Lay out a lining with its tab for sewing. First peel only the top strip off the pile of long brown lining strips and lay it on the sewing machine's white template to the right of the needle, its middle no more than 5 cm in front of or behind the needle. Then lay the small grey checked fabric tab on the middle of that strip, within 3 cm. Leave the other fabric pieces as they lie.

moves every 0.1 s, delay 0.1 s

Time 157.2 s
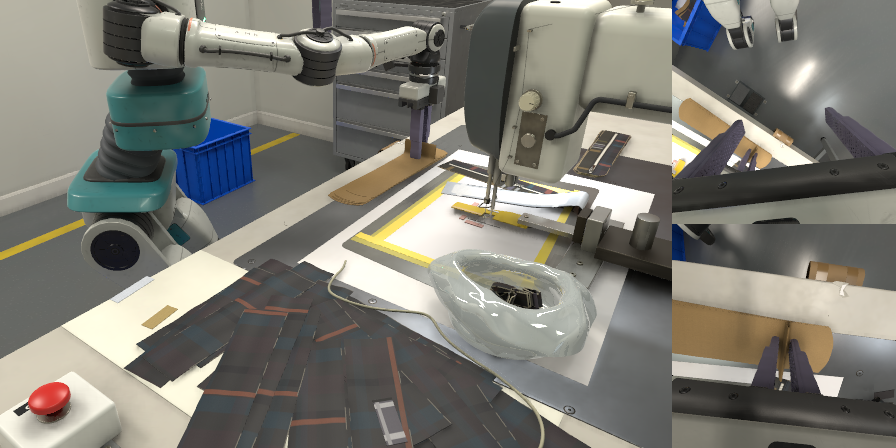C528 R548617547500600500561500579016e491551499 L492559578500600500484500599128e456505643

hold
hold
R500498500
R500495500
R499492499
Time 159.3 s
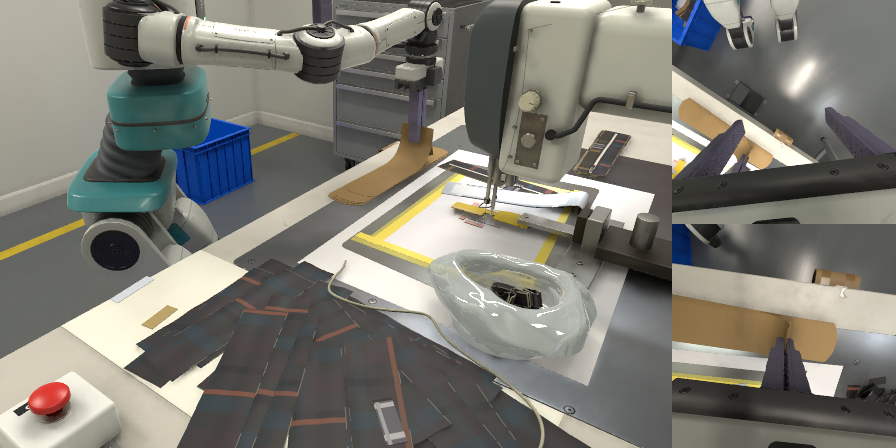C528 R544605542501600501561499579003e492547488 L492559578500600500484500599128e456505643

R485468475502500498500e499498462
R483464472502500498500e497485457
R481462471502499499500e495474457
R480462471502499500500e492471458
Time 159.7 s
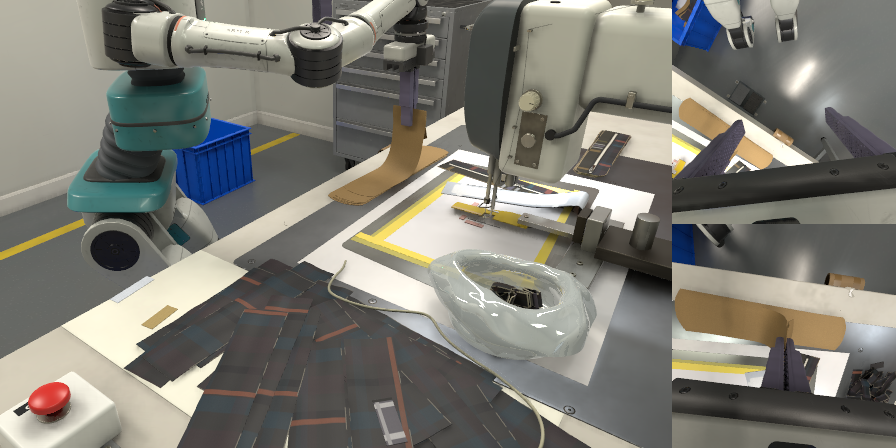C528 R537589530504600504560494580003e491542469 L492559578500600500484500599128e456505643

R480462471502500500500e488471461
R480463470502500499500e485471462
R480462470502500499500e483475465
R480461470503500499500e482475469
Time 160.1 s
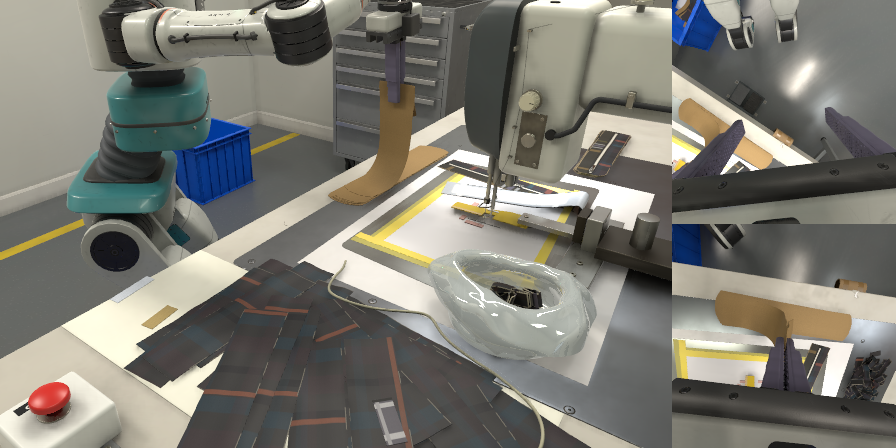C528 R528572517507599508560490580003e485530452 L492558578500600500484500599128e456505643

R481463470502499499500e479479469
R482465467502499499500e476478470
R482468464502500499500e475484471
R483471461503500499500e475495471
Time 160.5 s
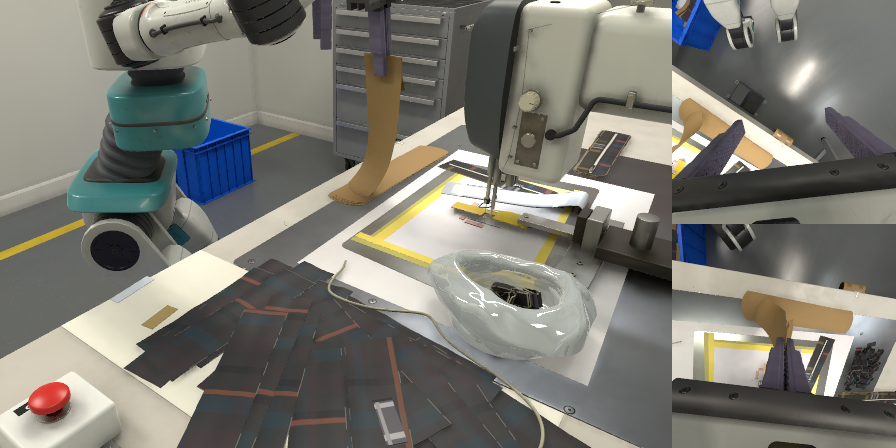C528 R520557502510599512559485579003e474521438 L492559578500600500484500599128e456505643

R486475458503499499500e473495472
R488480455503500499500e470497472
R489484454503500498500e470502474
R491490452502500498500e471508476
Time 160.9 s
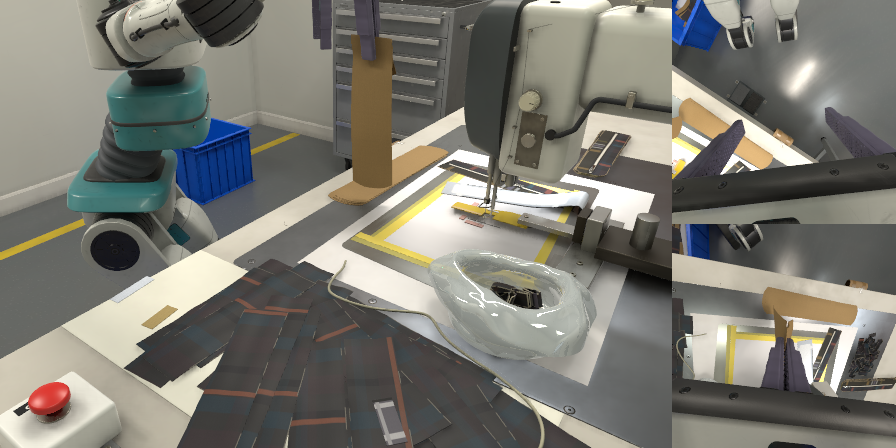C528 R515548485512598516558480579003e465520428 L492559578500600500484500599128e456505643

R493494450503500498500e471511478
R494497449503500498500
R496500449503500498500
R497502450502500498500
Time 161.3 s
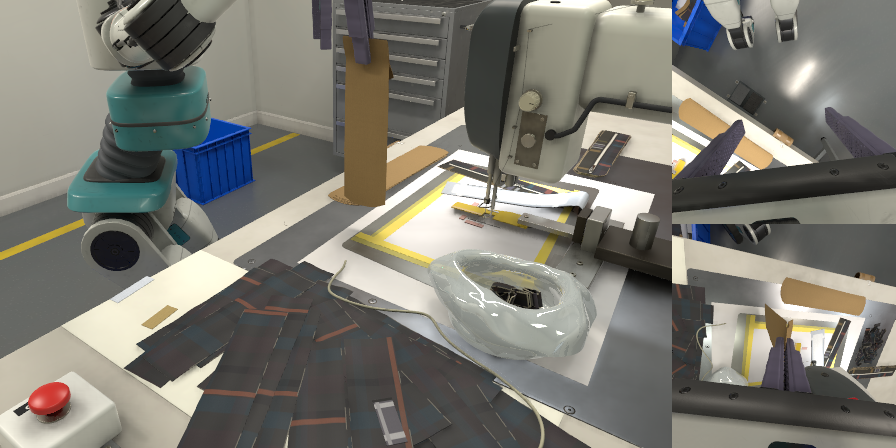C528 R512546463516596522557473578003e451525418 L492559578500600500484500599128e456505643

R497502450502500498500
R497502449502500498500
R497503449502500498500
R497503451502501498500
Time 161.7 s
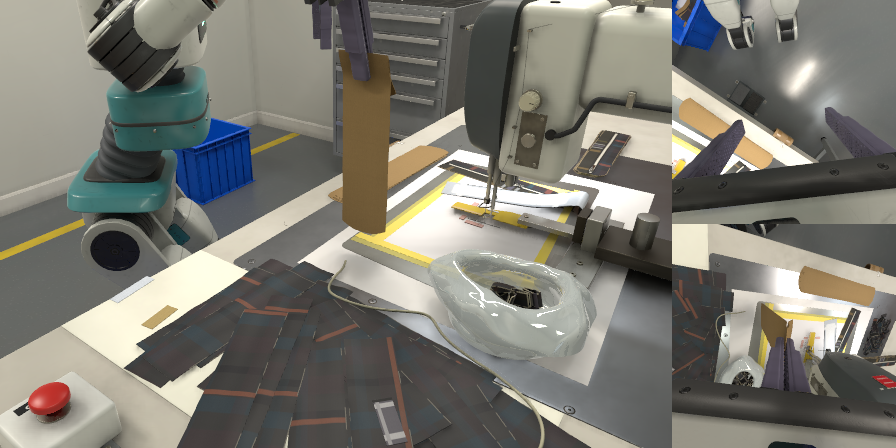C528 R510547440519595526556468577003e442530413 L492559578500600500484500599128e456505643

R497502453502501498500e487500496 Le500500500
R497502456502500498500e490496498
R498501458502500498500e492495498 Le500501500
R498502458502500498500e496491500
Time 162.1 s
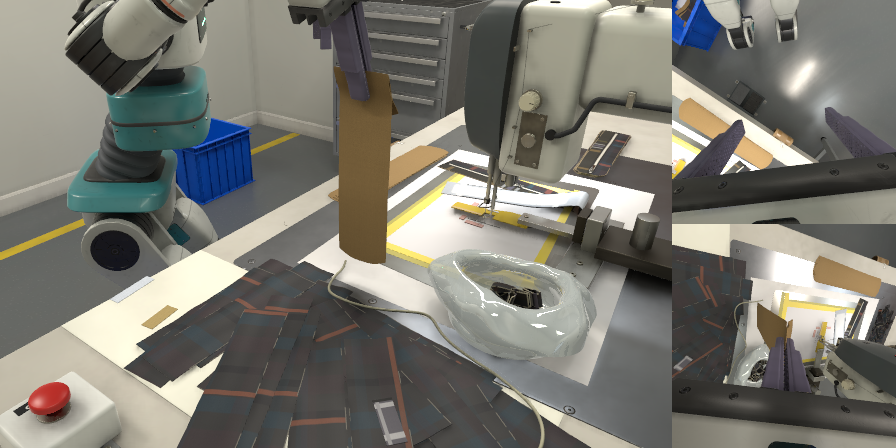C528 R509548420521593530555463575003e436531411 L492559578500600500484500599128e456505643

R498501457502500498500e498490502
R498501459501501498500e504487502
R498501468501501498500
R499500480
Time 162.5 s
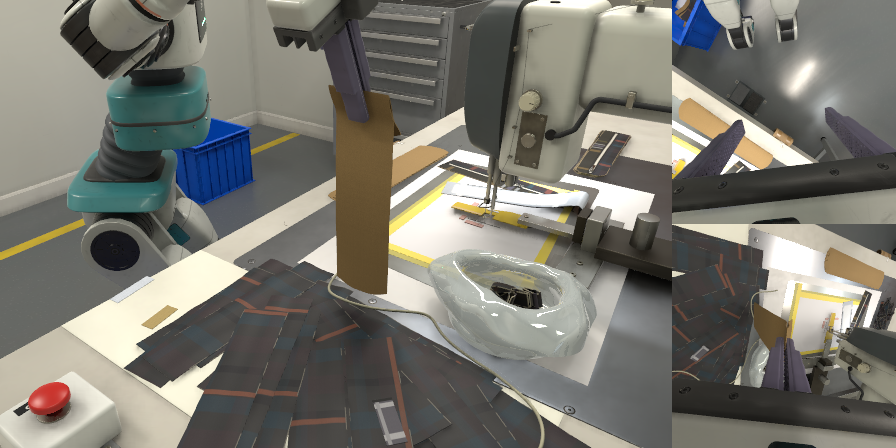C528 R508548402525591534554458573003e436526412 L492558578500600500484500599128e456505643

R500500491
hold
hold
hold
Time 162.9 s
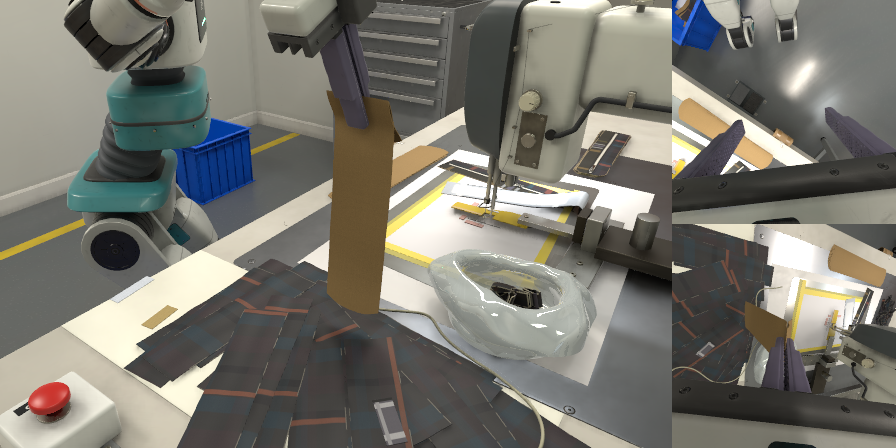C528 R508548398525591534554458573003e437524412 L492559578500600500484500599128e456505643

hold
hold
hold
hold
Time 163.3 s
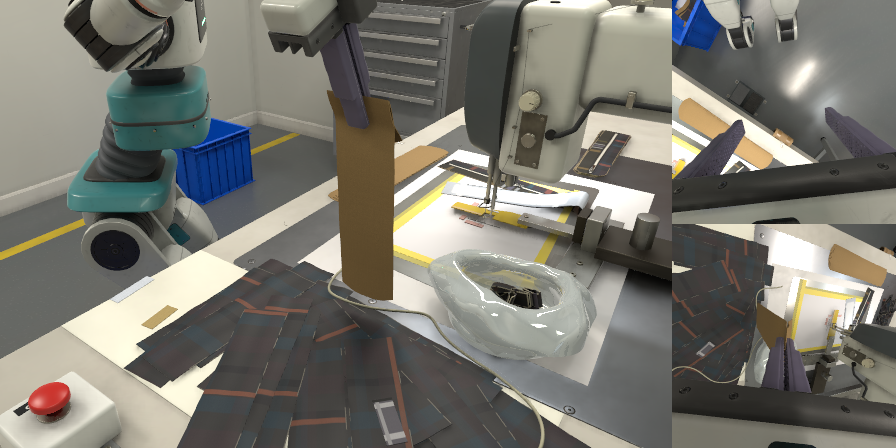C528 R508548398525591534554458573003e437524412 L492559578500600500484500599128e456505643

hold
hold
hold
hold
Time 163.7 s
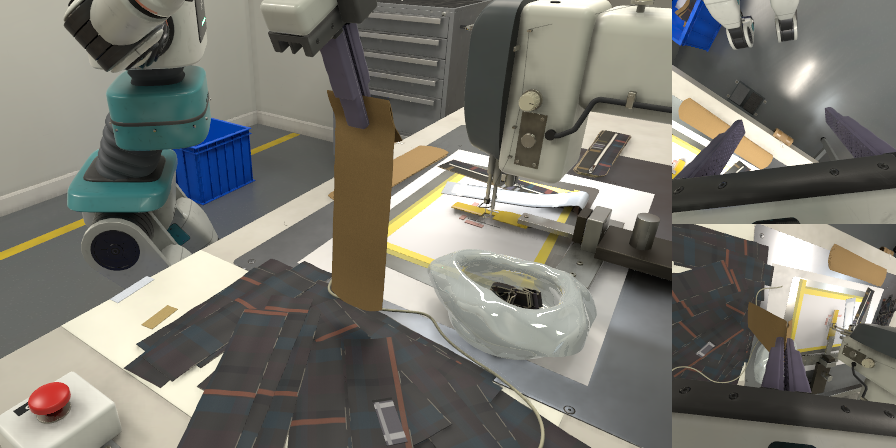C528 R508548398525591534554458573003e437524412 L492559578500600500484500599128e456505643

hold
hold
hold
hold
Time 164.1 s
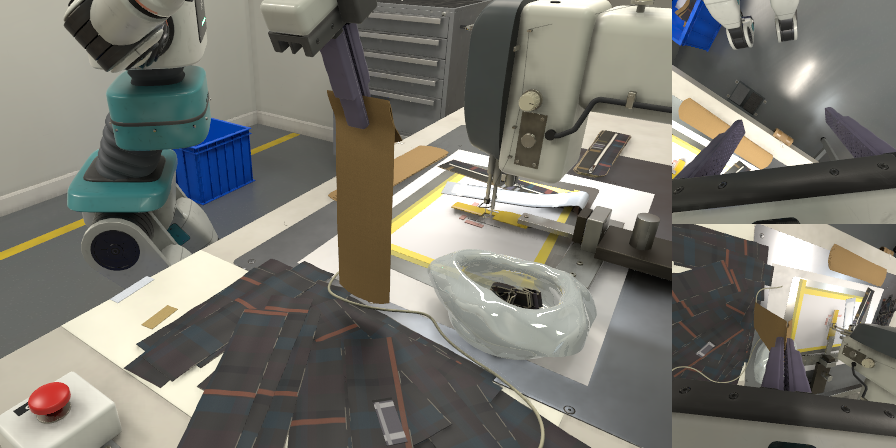C528 R508548398525591534554458573003e437524412 L492559578500600500484500599128e456505643

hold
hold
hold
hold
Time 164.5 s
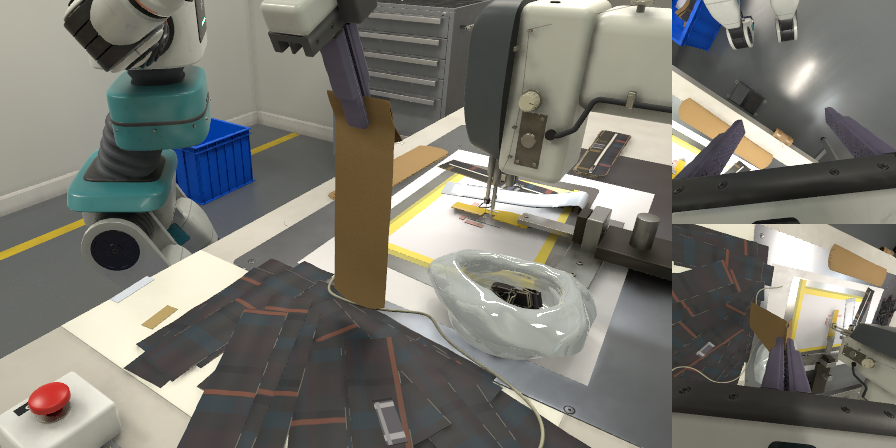C528 R508548398525591534554458573003e437524412 L492559578500600500484500599128e456505643

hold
R502510503
R504521506
R507527509
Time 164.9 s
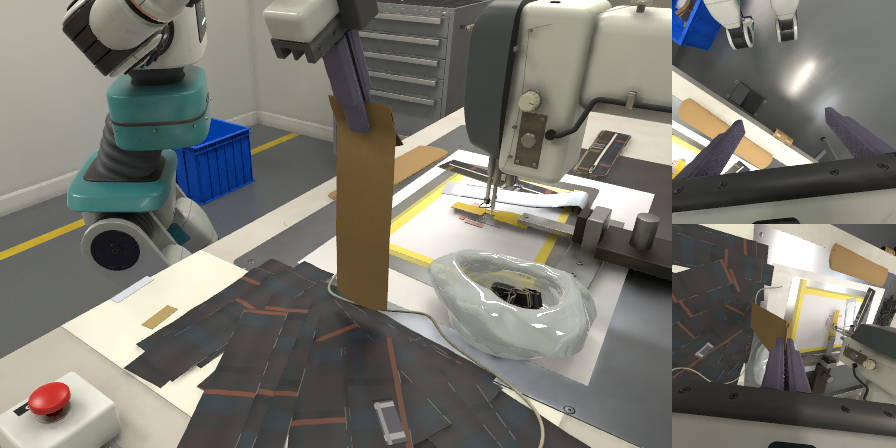C528 R509553399525591534554458573003e436528411 L492559578500600500484500599128e456505643

R510527513
R512527516
R514527518
R516528521501500499500
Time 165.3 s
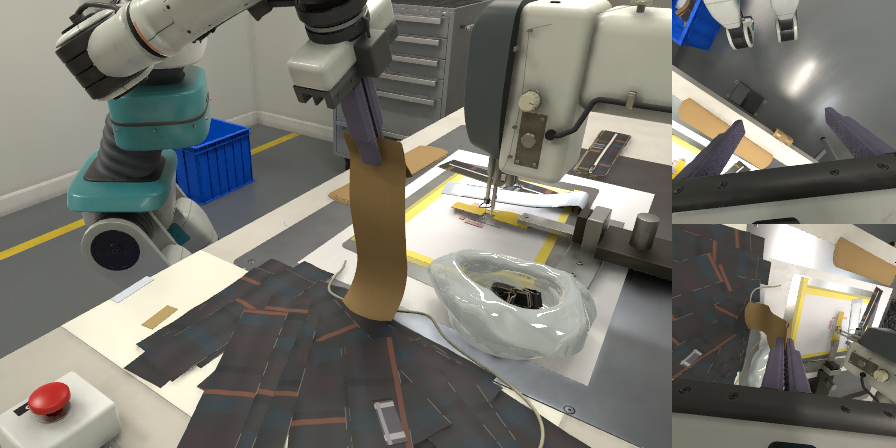C528 R514565406525591534554458573003e433533410 L492559578500600500484500599128e456505643

R518528524
R519528525
R519529525
R519529526
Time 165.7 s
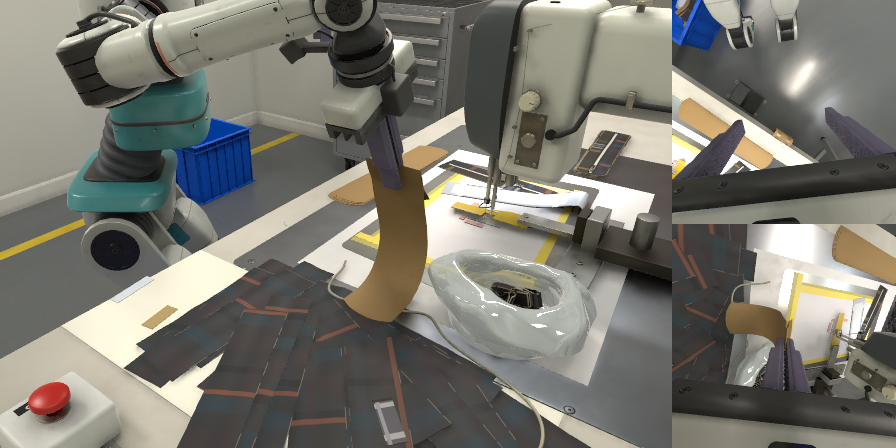C528 R521577416525590534554457573003e433535410 L492559578500600500484500599128e456505643

R519528526
R519528526
R520528525501500499500
R520529525
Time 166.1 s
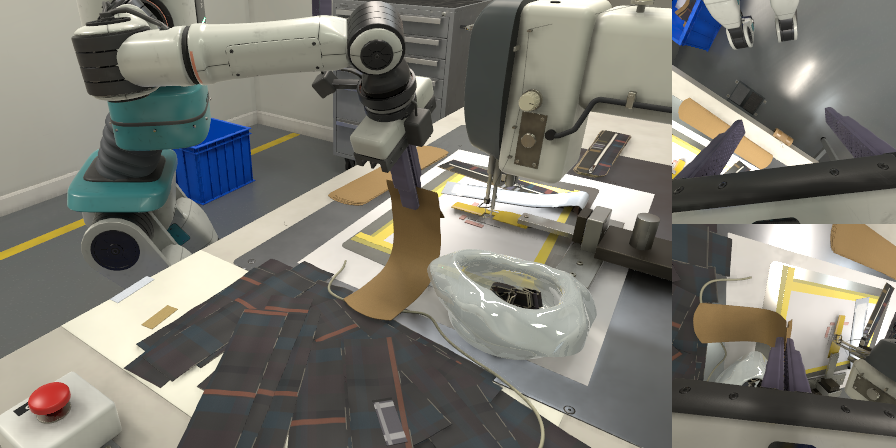C528 R529590428525590535554457573003e437534411 L492559578500600500484500599128e456505643

R519528525e516500505
R517526523
R516523521
R513519517
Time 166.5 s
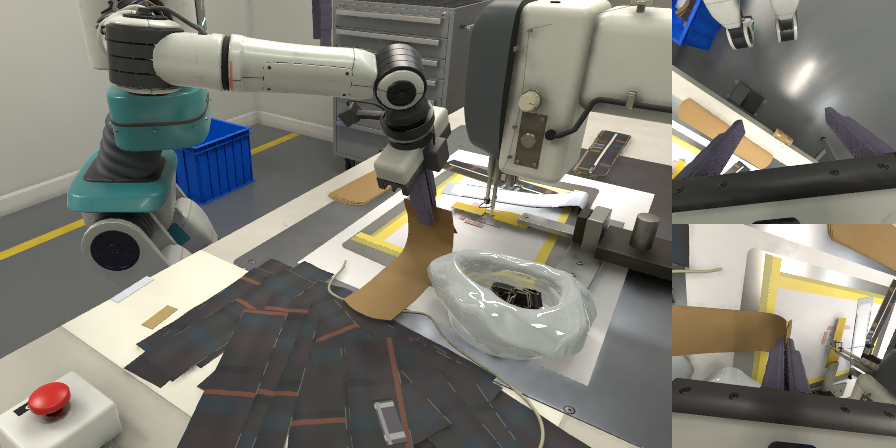C528 R537602438526590535554457572003e444533414 L492559578500600500484500599128e456505643

R510516514
R510514513
R509512511
R505507506
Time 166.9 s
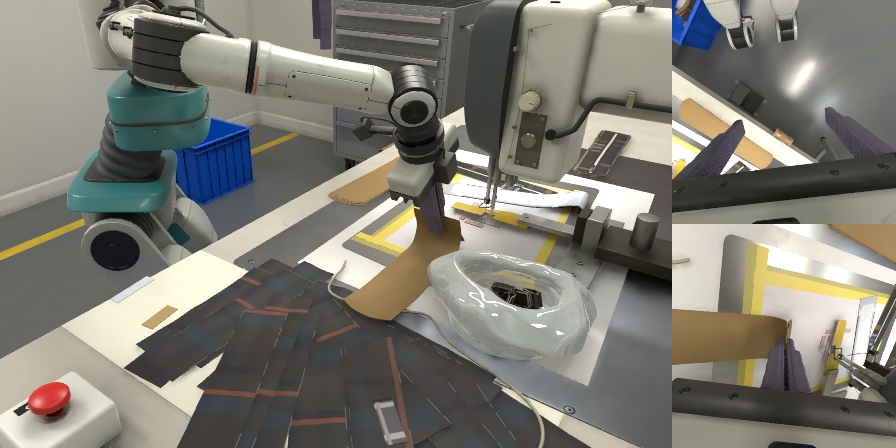C528 R542609445526590535554457572003e451533417 L492559578500600500484500599128e456505643

R501502502 L500500500
hold
hold
hold
hold
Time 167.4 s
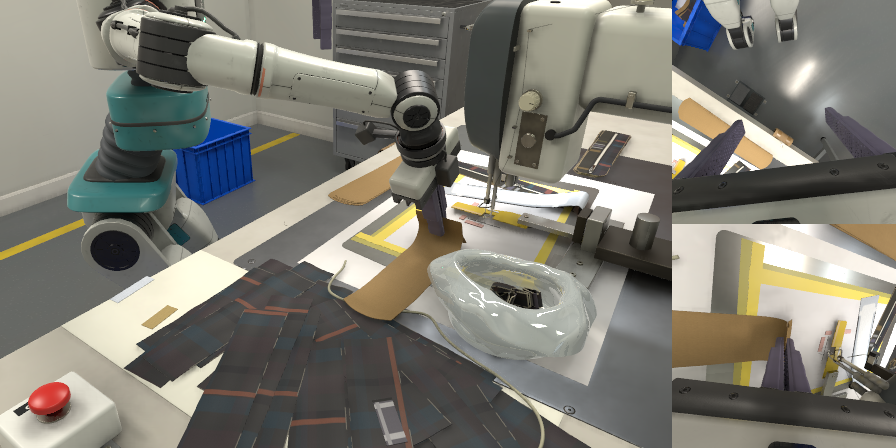C528 R543610446526590535554456572003e452533418 L492559578500600500484500599128e456505643

R500500500500499500539
hold
hold
hold
hold
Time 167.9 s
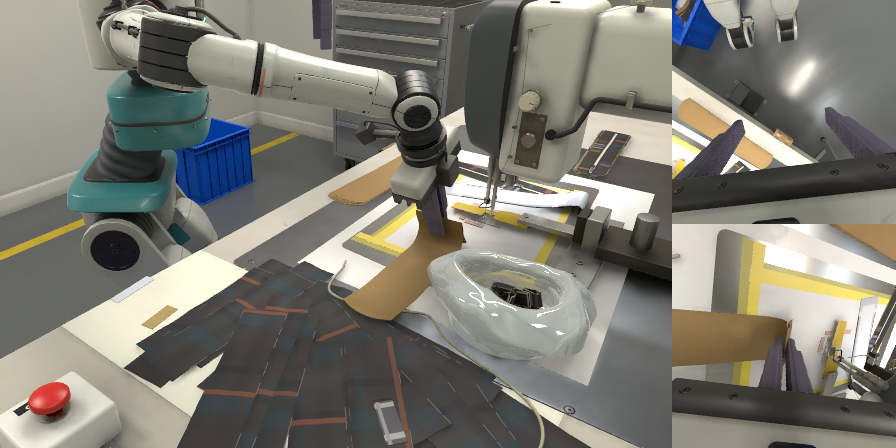C528 R543610446526590535553456573028e452533418 L492559578500600500484500599128e456505643

hold
hold
hold
R503498504501500499493
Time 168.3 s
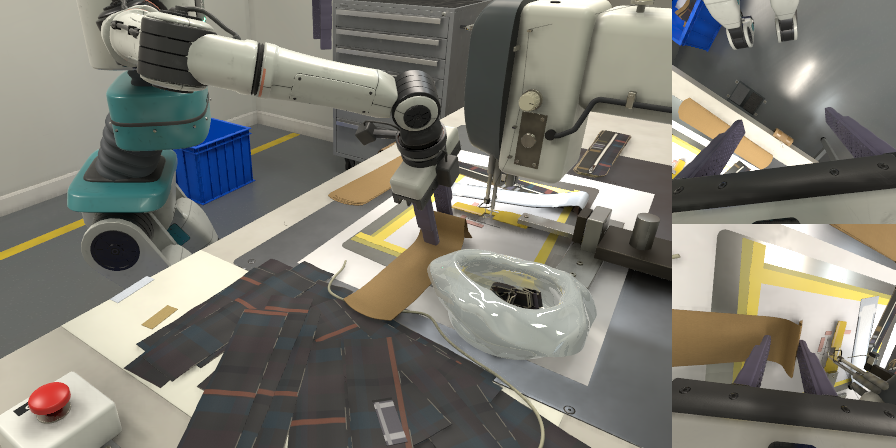C528 R543610446526590535553457573042e452533418 L492559578500600500484500599128e456505643

R508494510503500498500
R514491518506500496480
R518490525508500494500
R518494525508500494473
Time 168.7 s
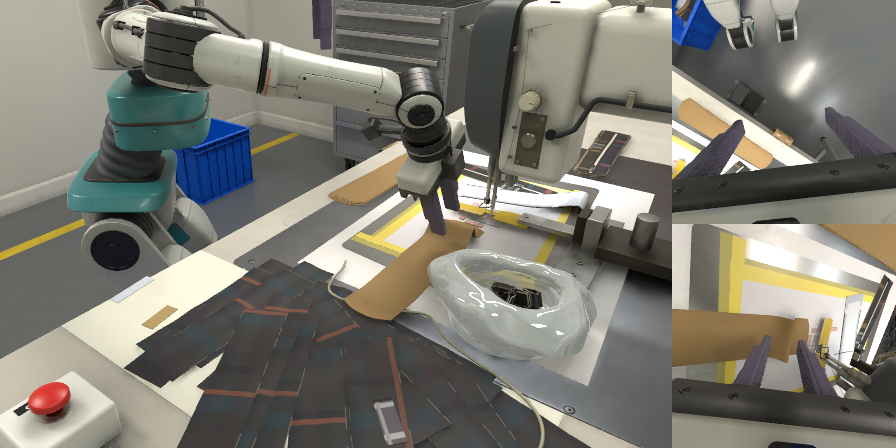C528 R548607453531585542550448569025e454533419 L492559578500600500484500599128e456505643

R513503518507500495500
R507511509505500496500
R501516502
R498517498
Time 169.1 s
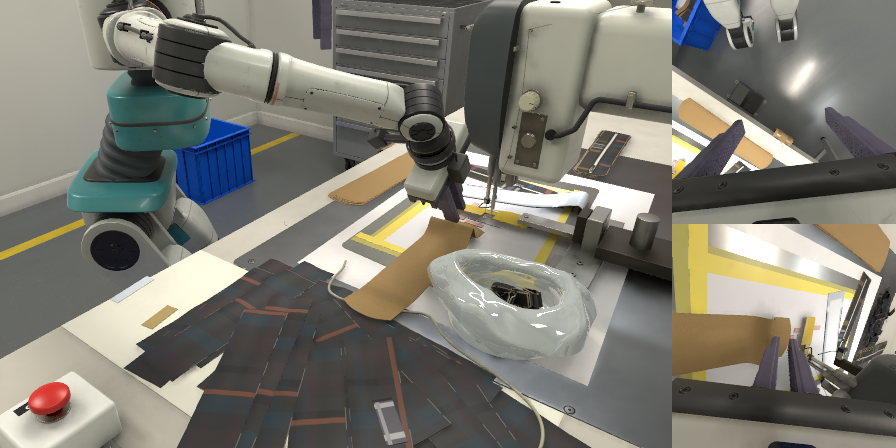C528 R552610458535580548547440565015e456535420 L492559578500600500484500599128e456505643

R498516496
R498512496
hold
R499502499
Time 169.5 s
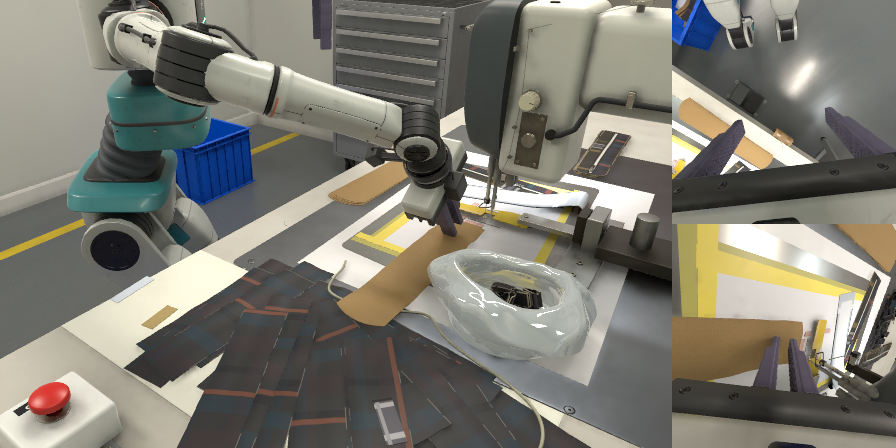C528 R551615457536580548547440565014e456537420 L492559578500600500484500599128e456505643

hold
hold
R499491499
R498479497
R493467490e486490493
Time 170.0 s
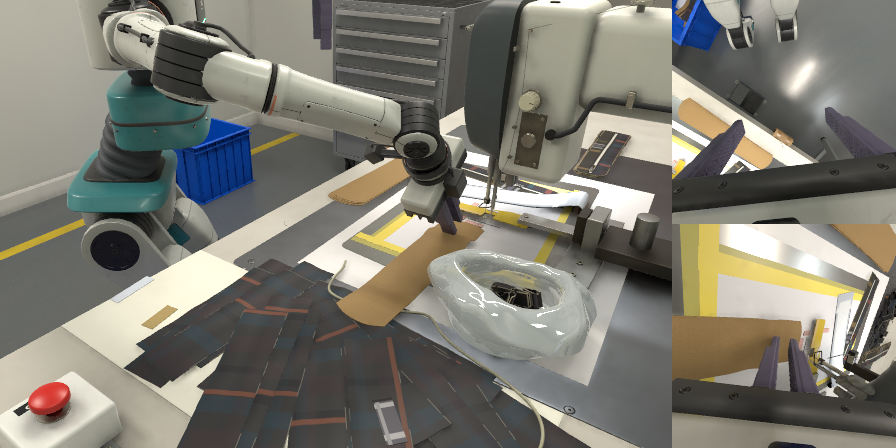C528 R551613457536580548547440565015e456537419 L492559578500600500484500599128e456505643

R486464481500501500500e478491489
R480471473498504502500e475495488
R477481467495507504500
R474489462492510505500
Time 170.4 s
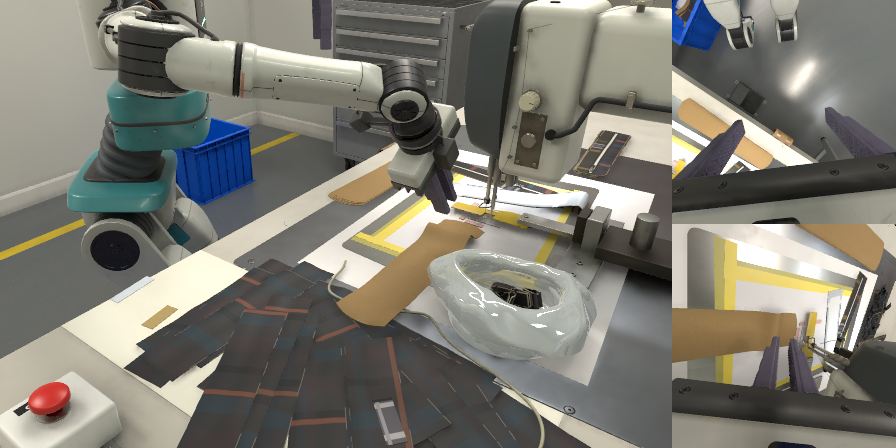C528 R544599447536582545551443564015e447534415 L492559578500600500484500599128e456505643

R472493458491512505500
R471495457491512505500
R470495456490512506500
R470495456490512506500
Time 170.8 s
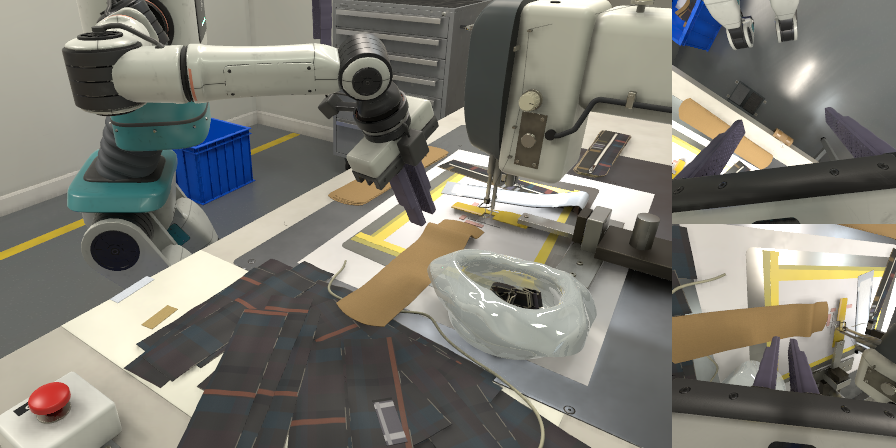C528 R531596429536589527566455561015e433537410 L492559578500600500484500599128e456505643

R471496456490512506500
R474497454490513506500
R477498453491513506506
R480501452491512507500
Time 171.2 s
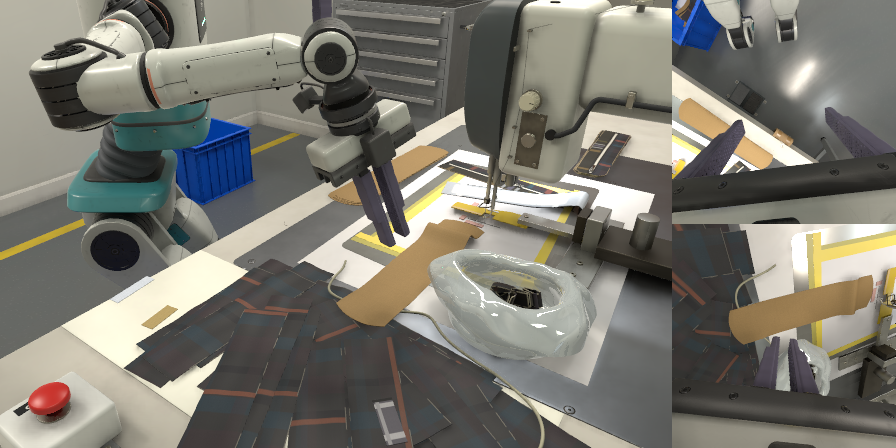C528 R519594408532595506580470552015e424541409 L492559578500600500484500599128e456505643

R485503451490512507516
R491505449490512506500
R495507448491511505510
R499509448491511505500
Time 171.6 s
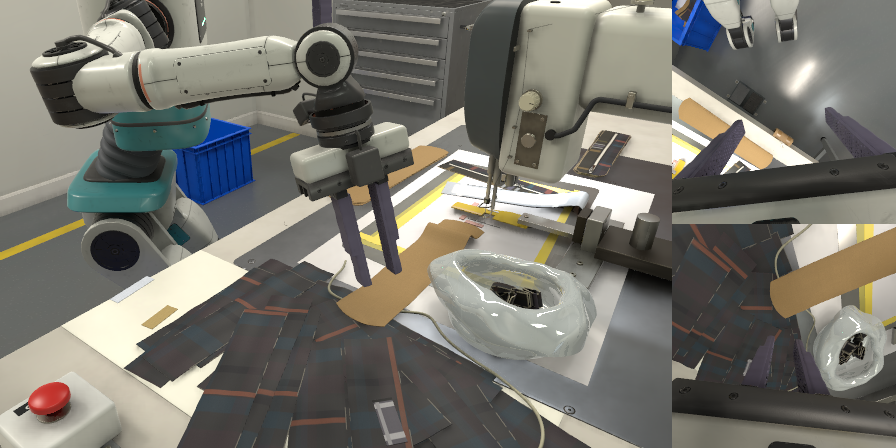C528 R513596383521597486592486537041e426540409 L492559578500600500484500599128e456505643

R502510449491511505510
R504511450491510505500
R504510453491510504504e532489509
R503508462493508503500e529491510
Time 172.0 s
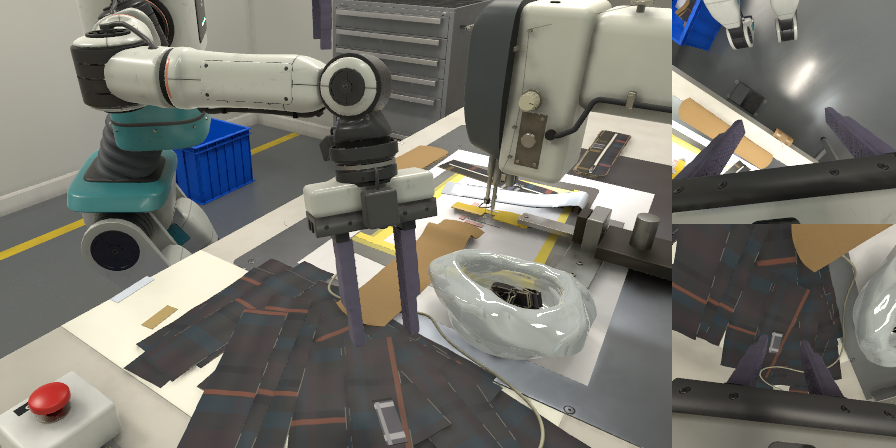C528 R514600363511596473597496524055e436537411 L492559578500600500484500599128e456505643

R503505473495505502500e524495510
R502503486e512497506
R502500496498501500500e503500501
hold
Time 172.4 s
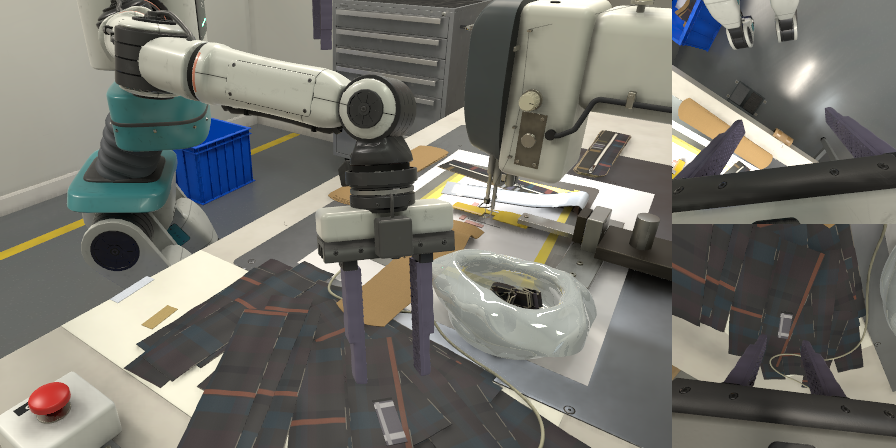C528 R514602353506594467598500518055e446534414 L492558578500600500484500599128e456505643

hold
R501509497500499500491
R501519494500499500479
R500524493
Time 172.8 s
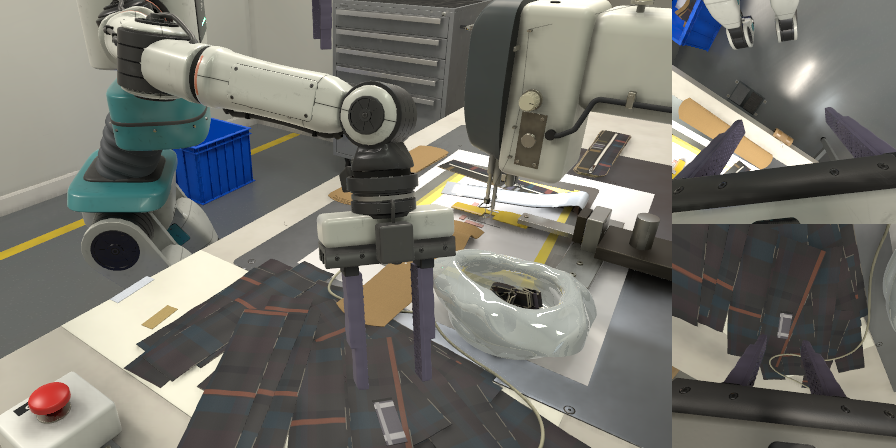C528 R514605353506594466598500518055e447535415 L492559578500600500484500599128e456505643

R501523493500500500476
R501517495
R500511498
R500508499
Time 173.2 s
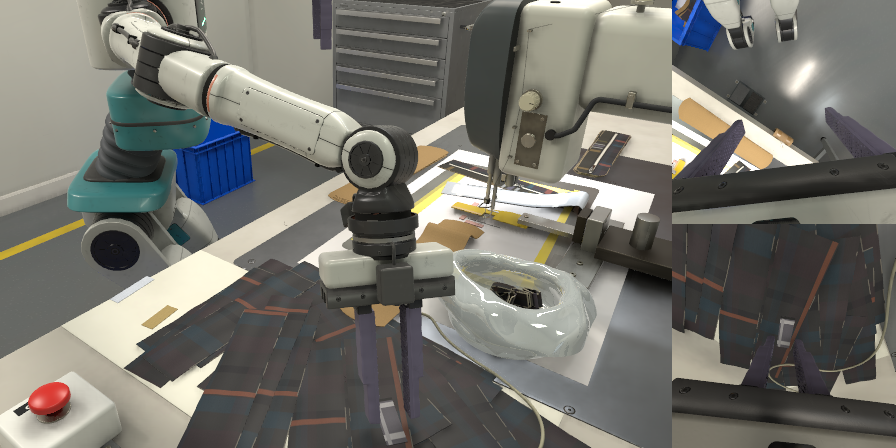C528 R515614350506594466598500518031e451538417 L492559578500600500484500599128e456505643

R500508499
R501508499
R500507500
R500504500
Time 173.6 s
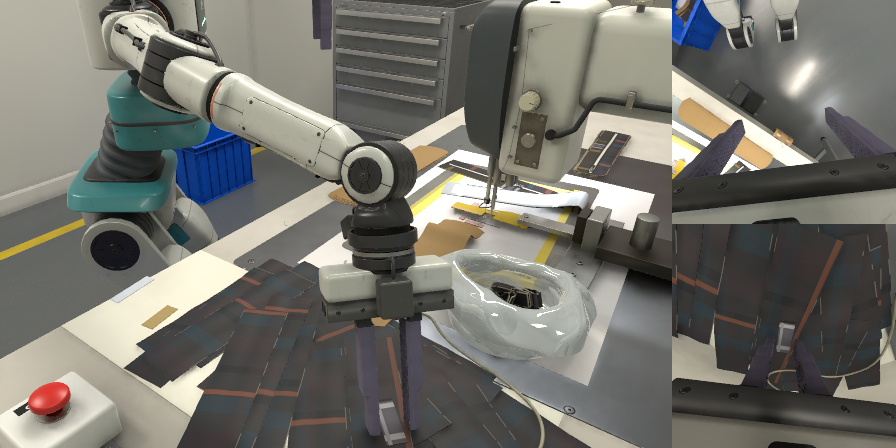C528 R515617350506594466598500518031e452539417 L492559578500600500484500599128e456505643

hold
hold
R500501500
R500500500500500500490
R500500500500500500490
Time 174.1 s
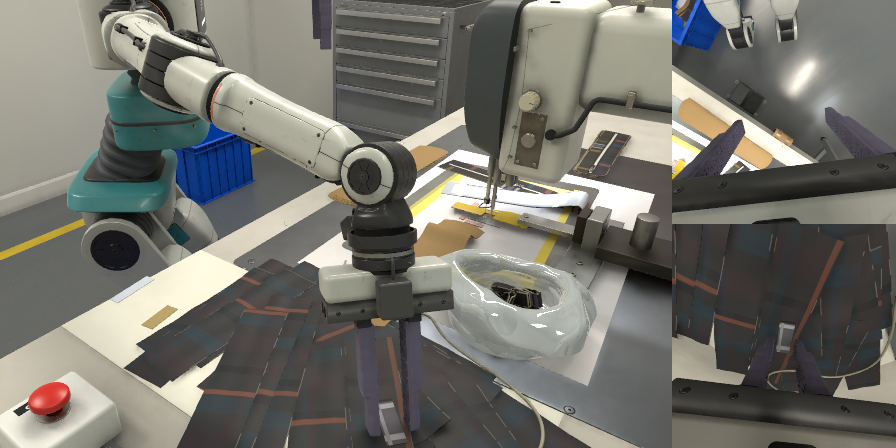C528 R515617350506594466598500518031e452539417 L492559578500600500484500599128e456505643

R500500500500500500490
R500500500500500500490
R500500500500500500490
R500500500500500500490
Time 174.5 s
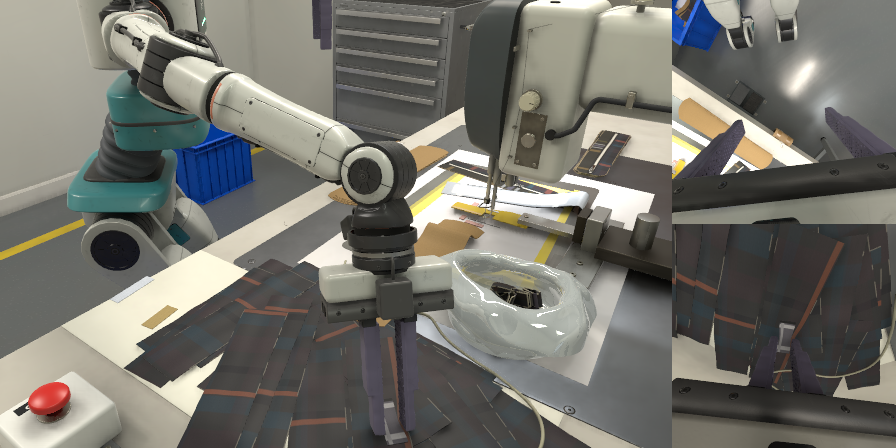C528 R515617350506594466598500518021e452539417 L492559578500600500484500599128e456505643

R500500500500500500490
hold
R500501500500500500503
R500499500
R500496500
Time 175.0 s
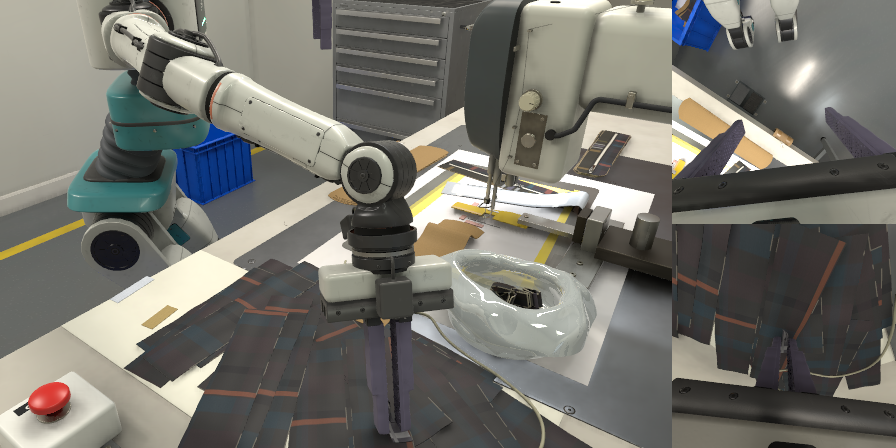C528 R515617350506594466598500518011e452539417 L492559578500600500484500599128e456505643

R500492500
R500488500
R500485500
R500484500
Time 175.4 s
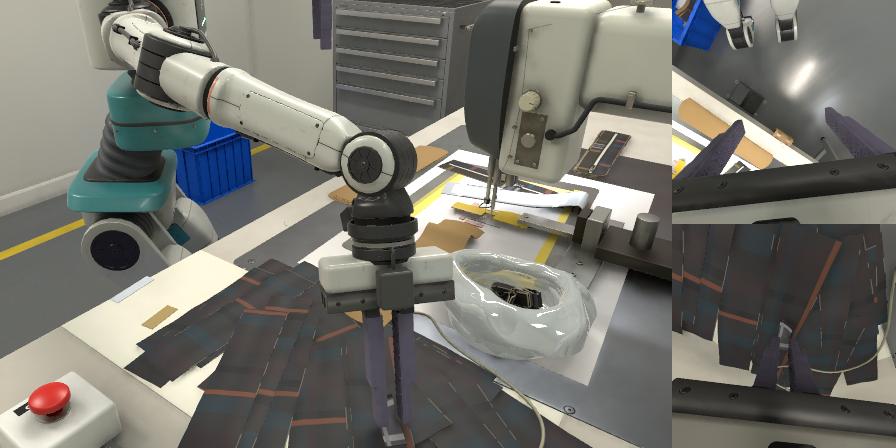C528 R515612350506594466598500518014e451537417 L492559578500600500484500599128e456505643

R500485499
R500489500
R500494500
hold
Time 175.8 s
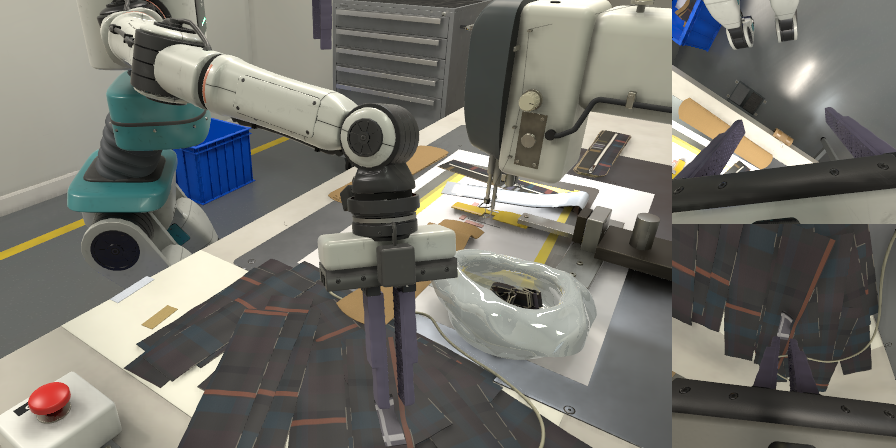C528 R515607350506594466598500518014e450536416 L492559578500600500484500599128e456505643

R500500500
hold
R500501500500500500511
R500509499499501500500
R500517498498502500517
R500518497498502499500
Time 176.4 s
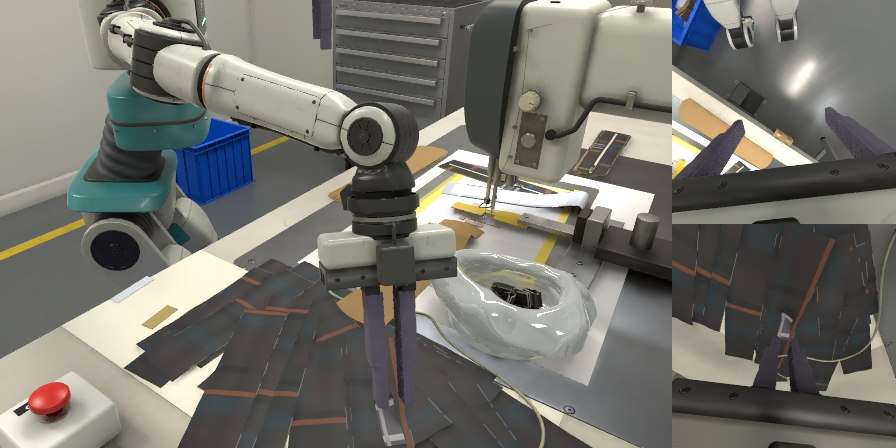C528 R515609349506593465599500517031e451537417 L492559578500600500484500599128e456505643

R500514498
R499510499499501500500
R500508500
R500508500
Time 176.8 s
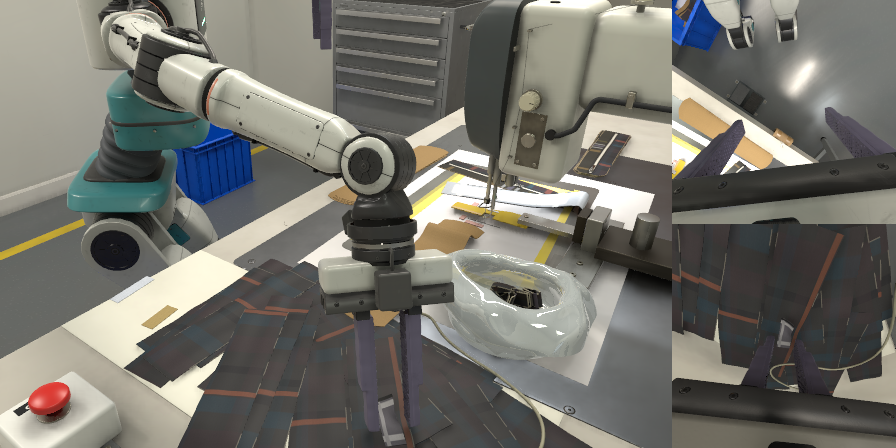C528 R515615348506593463599500515031e451539417 L492559578500600500484500599128e456505643

R500508499
hold
hold
R500503500
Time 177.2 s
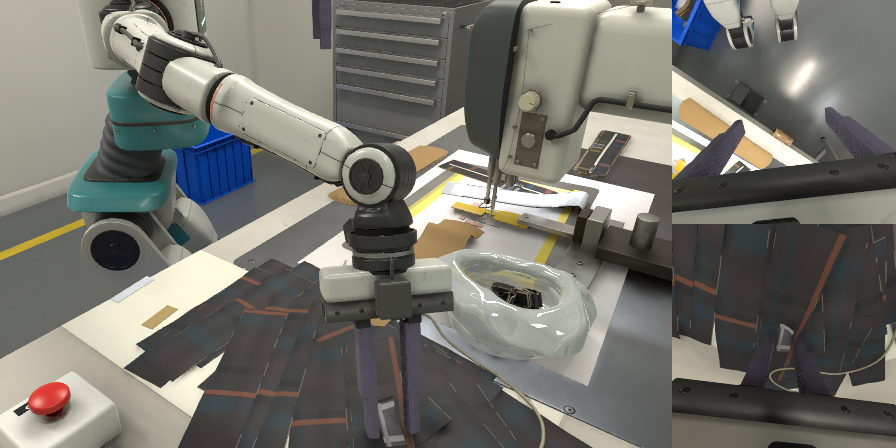C528 R515617348506593463599500515031e452539417 L492559578500600500484500599128e456505643

hold
hold
R500502500
R500501500500500500490
R500501500500500500490
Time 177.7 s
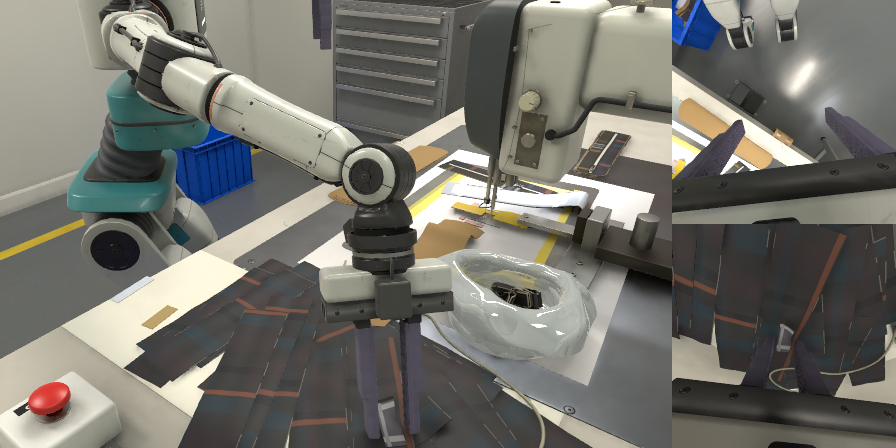C528 R515617348506593463599500515031e452539417 L492559578500600500484500599128e456505643

R500501500500500500490
hold
hold
R499501500500499500495
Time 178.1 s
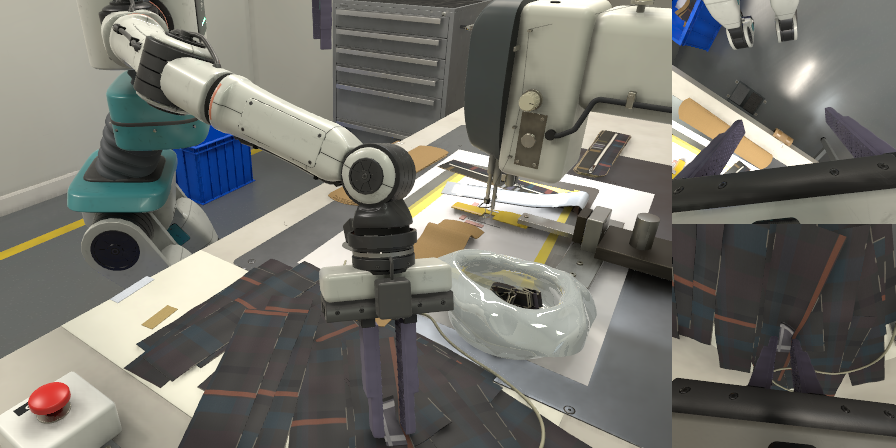C528 R515617348506593463599500515021e451539417 L492559578500600500484500599128e456505643

hold
hold
hold
hold
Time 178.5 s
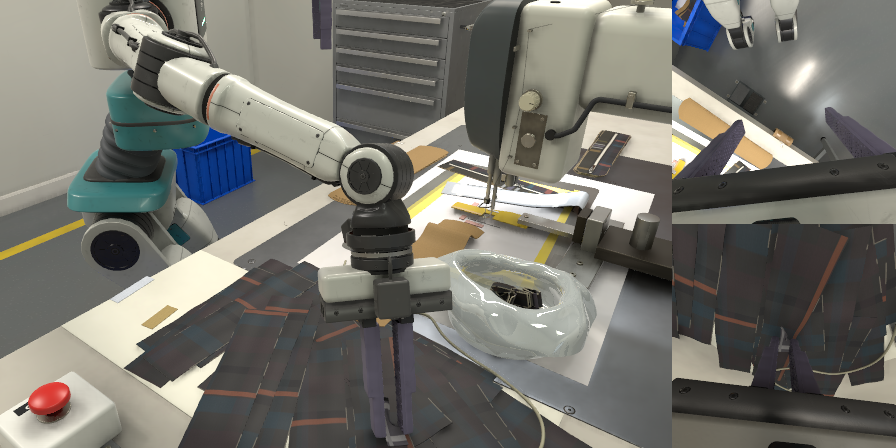C528 R514617348506592462599500516017e451539417 L492559578500600500484500599128e456505643

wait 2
R500500500501500501492
R500500500501500501492
R501501499500500500503
hold
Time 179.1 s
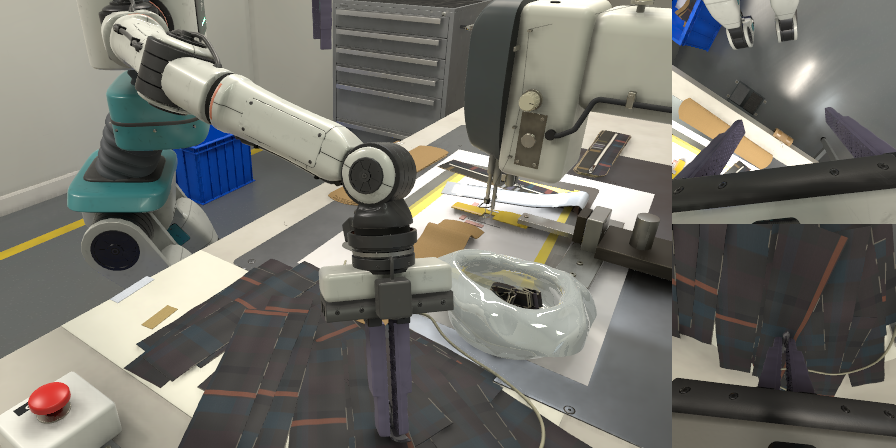C528 R514617349505593463599500515008e452539417 L492559578500600500484500599128e456505643

R500500500
hold
hold
hold
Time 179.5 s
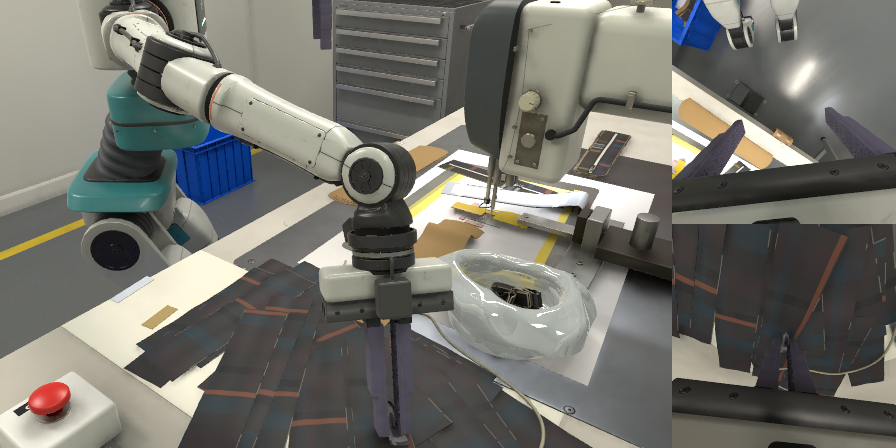C528 R515617348506593463599500516011e451539417 L492559578500600500484500599128e456505643

hold
R500498500
R500496500
R500492500
R500488500
R500485500
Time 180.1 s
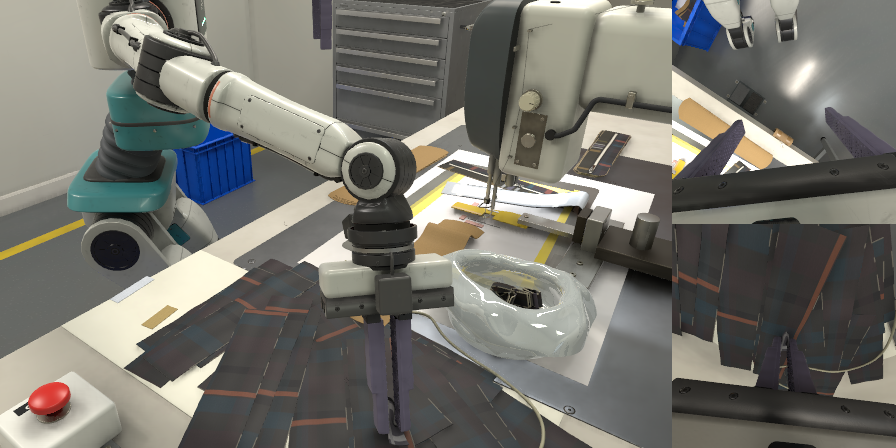C528 R515614348506593463599500516011e451538416 L492559578500600500484500599128e456505643

R500484500
R500485500
R500488500
R500494500
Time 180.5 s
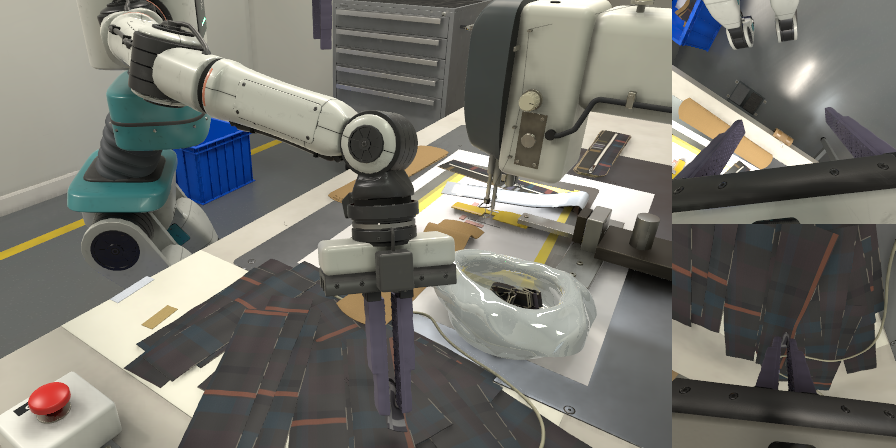C528 R515608348506593463599500516011e450536416 L492559578500600500484500599128e456505643

hold
hold
R498498510e490495496
R496495522
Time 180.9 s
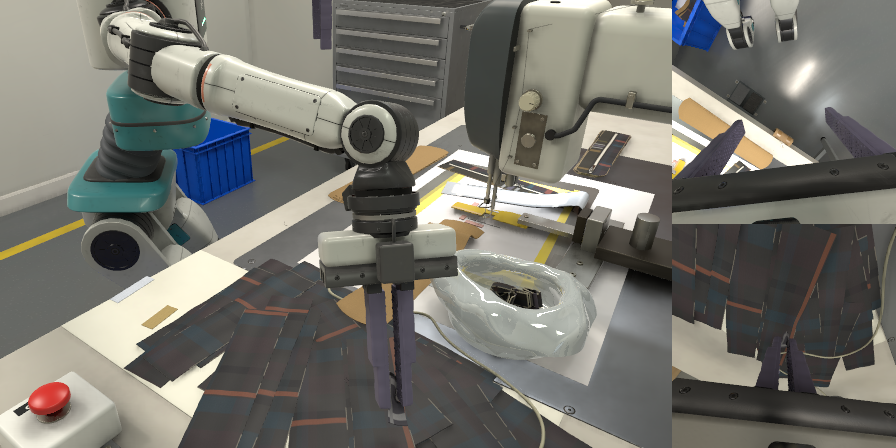C528 R515607348506593463599500516011e449536416 L492559578500600500484500599128e456505643

R494492534
R493490543
R493489548500501500500
R493489549
